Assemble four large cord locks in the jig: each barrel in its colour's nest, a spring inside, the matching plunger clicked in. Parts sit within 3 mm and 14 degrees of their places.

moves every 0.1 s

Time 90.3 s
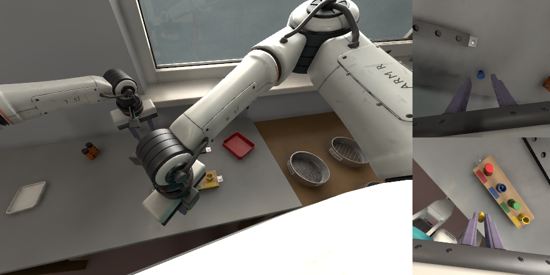C550 R483611281500600500557500582016e541519322 L434615350489598517416500446050e400533277

R509482512500483500500
R512487516500483499500e522492501
R513491518500484499500
R513494520500484500500
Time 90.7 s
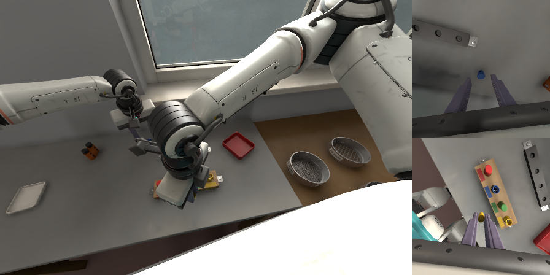C550 R488604288500600500535500594016e551516323 L433615349489598517416500446050e400533277

R514497521500483500500
R514500521500483500500
R514501520500483500500
R514501520500483499500
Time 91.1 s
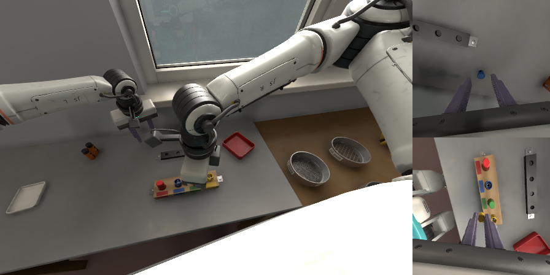C550 R494604297500600500509500600016e562519323 L433615349489598517416500446050e400533277

R513503520501484499500
R512505518501485500500
R510506514500487500500
R507507509500491500500
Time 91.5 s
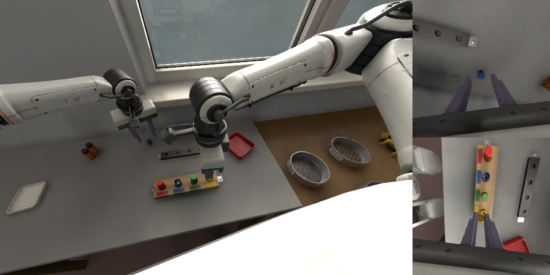C550 R499606304500600500486500599016e570521323 L433615349489598517416500446050e400533277

R503506505500494500500
hold
hold
hold
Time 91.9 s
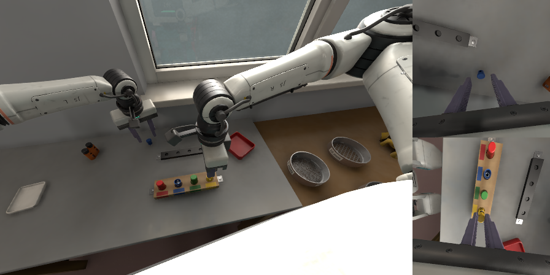C550 R500607306500600500481500598016e571523323 L433615349489598517416500446050e400533277

R499503500 L500508500
R499506500 L500515500
R499509500 L500514500
R500511500500499500500 L500509500501499500500
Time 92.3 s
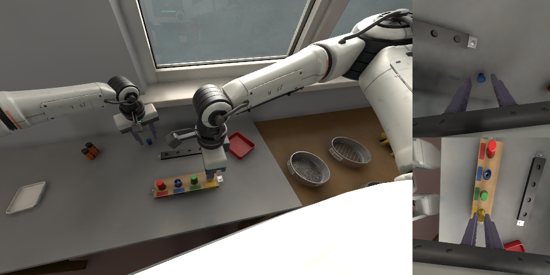C550 R499610306500600500481500598016e570524323 L434620350489598517416500446050e400535278

R500512500
R500512500500500500500 L500501500500500500500
R500512500e497503501
R500513500
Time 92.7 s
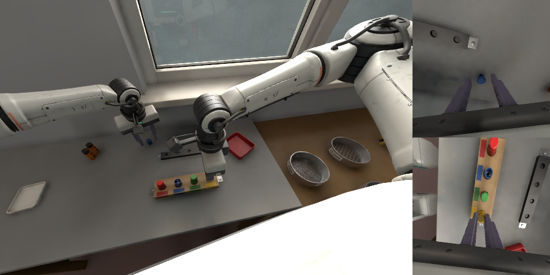C550 R499614306500600500481500598017e569526324 L434621350489598517416500445050e400536278

R501513500
R501509500
R501501500
R501494500
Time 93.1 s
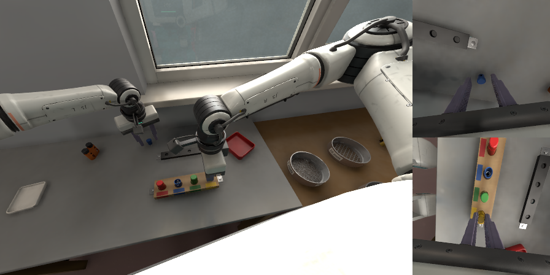C550 R499614306500600500481500598016e569526324 L434621349489598517416500445050e400536278

R501493500
hold
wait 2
R500500500500500500540 L500500500500500500460
hold
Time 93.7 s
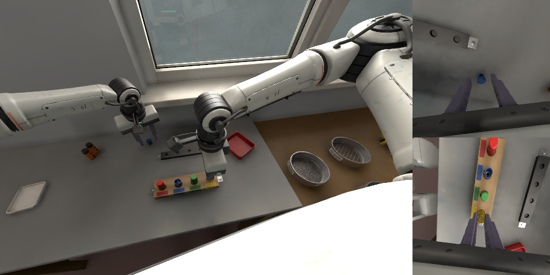C550 R500613306500600500480500598016e570525324 L434621349489598517416500445050e400536278

hold
hold
hold
hold
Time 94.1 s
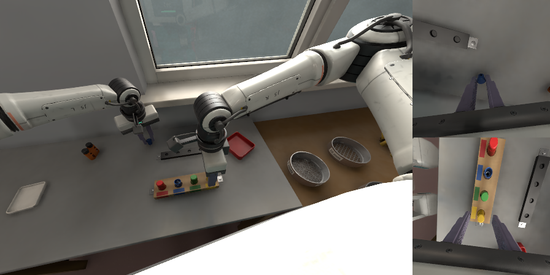C550 R500613306500600500480500598056e570525324 L434621349489598517416500445022e400536278

hold
hold
R500495500 L500495500
R500485500 L500484500
R503475503 L502474498500501500500
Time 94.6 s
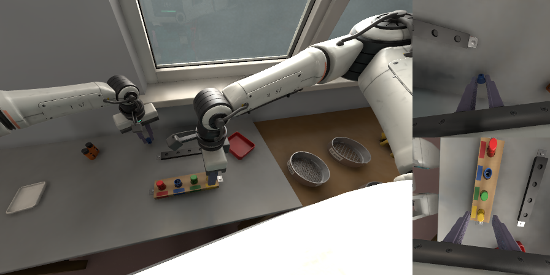C550 R500610306500600500480500598056e570524323 L434617350489598518416500445021e400534277

R509468509 L505469493500504500500
R519471517 L512471485500506500500
R529481528 L519477476500507500500
R534491533e536502487 L525486469499507500500
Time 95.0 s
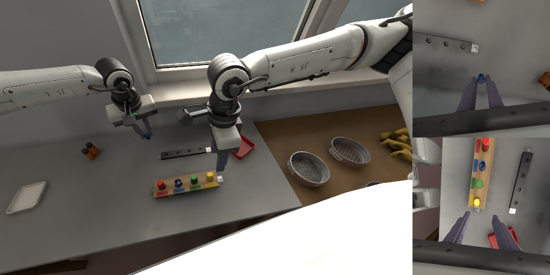C550 R507598314500600500480500598056e582520319 L439605343490598519412501452021e397527274

R534499532e532504487 L527494466499507500500
R527505527e524506490 L527498466499507500500
R519510519e514507494 L527500466499507500500
R511509510 L527501466499507500500
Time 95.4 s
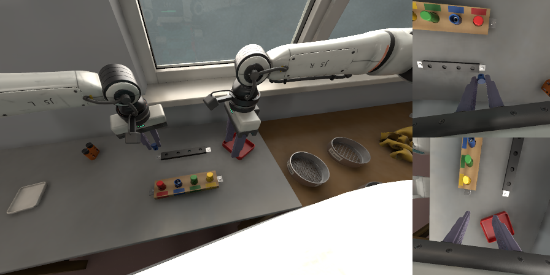C550 R518599324499600499480500598056e593523315 L449604330492598520408500461021e395524273

R505505504 L528501465499507500500
L528500465499507500500e507492503
L528500466499507500500
L526502467499507499500
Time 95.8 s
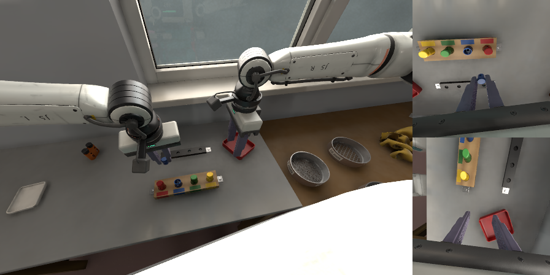C550 R521601326500600500480500598056e594523314 L462604315493598520404499471021e399521274

L525504469500506499500
L520506474500505500500
L514508483499504500500
L508508491499503500500
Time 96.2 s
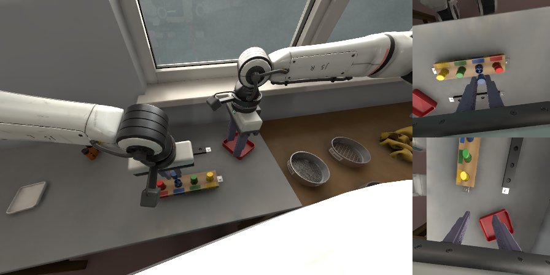C550 R521601326500600500480500598056e594523314 L471606302495598521402500479021e403522277

L503504496
hold
hold
L500503501
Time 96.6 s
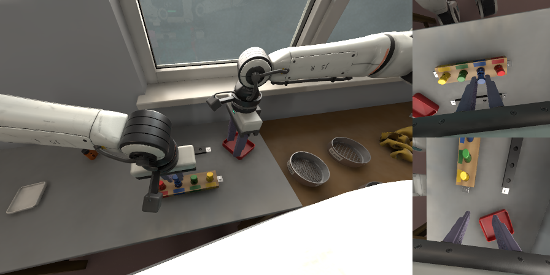C550 R521601326500600500480500598056e594523314 L473607301496598520402500481021e404522278

L499507501
L499510500
L500511500
L500512500
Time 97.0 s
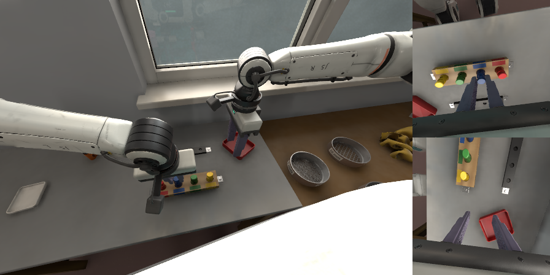C550 R521601326500600500480500598056e594523314 L473612301496598520402500481021e404524278

L500512500
L500512500
L500514500
hold
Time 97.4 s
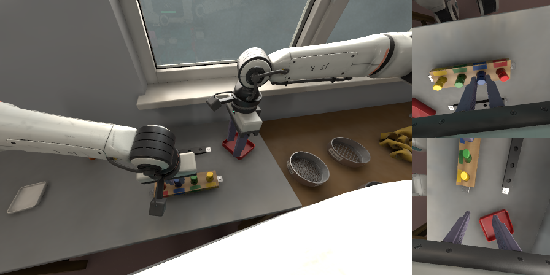C550 R520601326500600500480500598056e594524315 L473614302496598521402500481022e404527279

hold
L500502499
L500495499
L500494500
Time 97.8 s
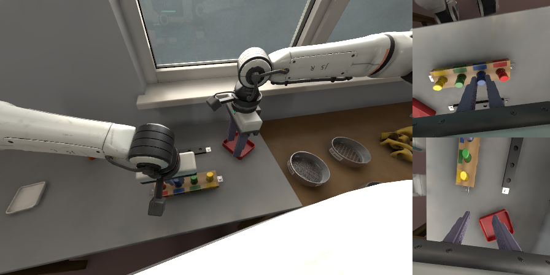C550 R521601326500600500480500598056e594523314 L473613301496598520402500481021e404526279

L500496500500499500500
hold
hold
L500500500500500500534
hold
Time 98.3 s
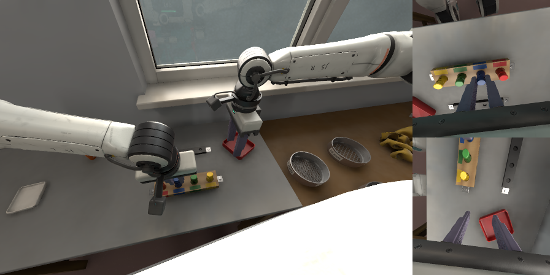C550 R521601326500600500480500598056e594523314 L473613301496598520402500480021e404526279

hold
hold
hold
hold
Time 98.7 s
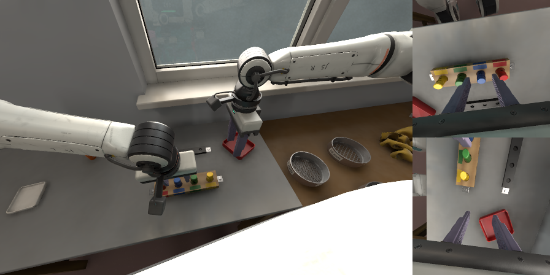C550 R521601326500600500480500598056e594523314 L473613301496598520402500480055e404526279

L499498500
L499490500
L499481500
L495471499
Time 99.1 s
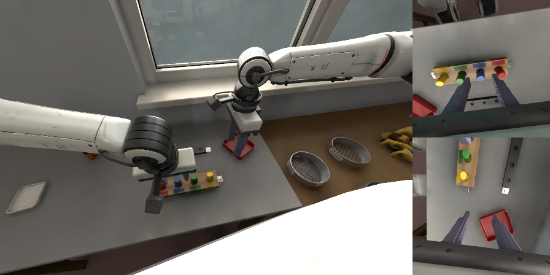C550 R521601326500600500480500598056e594523314 L472609301496598520402500480055e403523278

L487464498
L473468495
L461477492e463488468
L457486492e461493464
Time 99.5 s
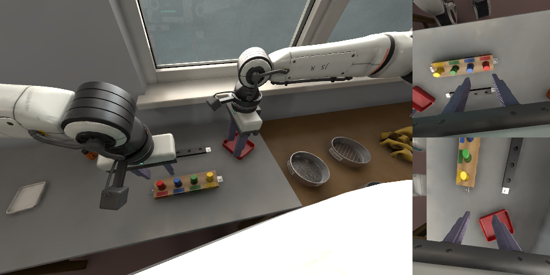C550 R521601326500600500481500598056e594523314 L461595299496598521402500480055e392517268

L459493492
L467497494
L476499496
R500500500 L487499498
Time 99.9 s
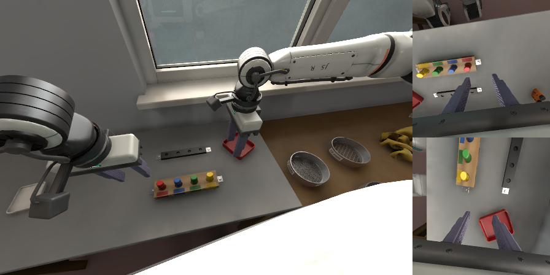C550 R521601326500600500480500598056e594523314 L447593296496598520402500480055e380518255

hold
hold
L501501500500500500500
hold
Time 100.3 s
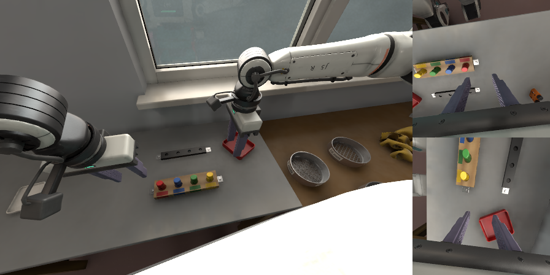C550 R520601326500600500481500598056e594523314 L446593296496598520402500480055e379518254

L500500500
hold
hold
hold
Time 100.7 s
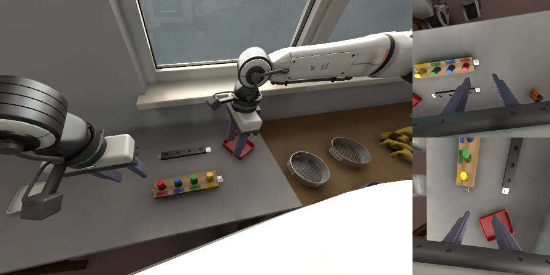C550 R520601326500600500480500598056e594523314 L446593296496598520402500481055e379518254

hold
hold
hold
hold
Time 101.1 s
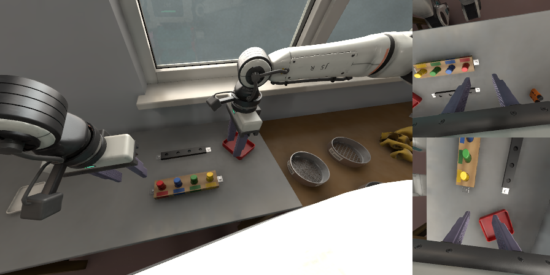C550 R520601326500600500480500598056e594523314 L446593296496598520402500480055e379518254

done
